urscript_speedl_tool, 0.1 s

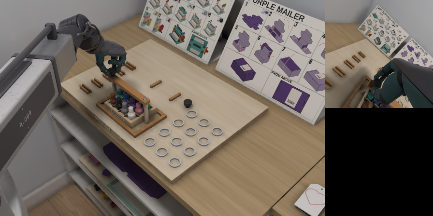R -182 719 991, -1 100 -1, 71 1 71, 19, tips 17 31 121, 25 64 123, 6 64 122, -8 29 64, -17 31 56. Base. Camera 868, -2 67 75, 100 3 0

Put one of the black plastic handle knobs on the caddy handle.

speedl(in_tool([0.000, 0.000, 0.000, 0.03, 0.01, 1.99]), a=5)
rq_move(245)
set_thumb([0.000, 0.000, 0.000])
set_index([0.000, 0.000, 0.000])
set_middle([0.000, 0.000, 0.000])
set_ring([0.000, 0.000, 0.000])
set_little([0.000, 0.000, 0.000])
set_base([0.000, 0.000, 0.00])
